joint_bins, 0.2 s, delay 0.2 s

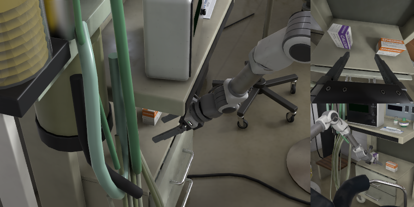R joints -57 66 -19 91 -28 -30 -144, 511 499 54, 47 60 -64, 79 -61 0, 80. Torso joints 11. Camera -512 873 1058, 73 -25 -64, -35 -94 -2

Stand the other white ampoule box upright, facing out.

108 130 119 128 154 135 126 254 128
